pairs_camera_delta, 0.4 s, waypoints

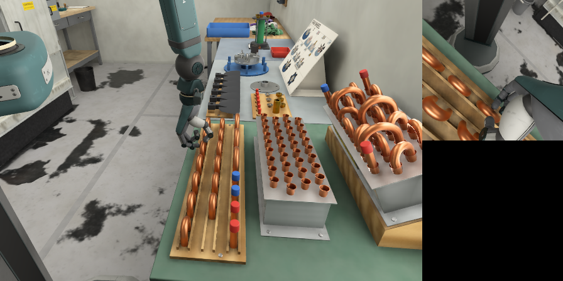R -22 13 811, 60 71 37, -79 47 39, 8, tips 17 30 107, 18 63 108, 6 44 74. Base. Camera 468, -1 -85 -53

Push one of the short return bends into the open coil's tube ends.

position x=+2 y=+3 z=+2 rotation rx=+0.0 ry=+0.0 rz=-0.1 grip=-6 thumb thumb_x=+1 thumb_y=+3 thumb_z=+0 index index_x=+1 index_y=-8 index_z=+0 middle middle_x=+0 middle_y=+0 middle_z=+0 | base forward=+1 left=+0 turn_left=+0.0
